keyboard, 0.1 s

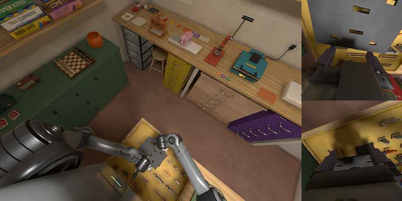R 68 900 44, 1 100 1, 70 0 -72, 94. L -45 902 -67, -1 100 0, 70 0 -72, 94. Base. Head 39 66. Camera 1054, 0 91 41, 100 0 0

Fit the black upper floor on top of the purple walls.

L> x1 B -3 -25 0.0
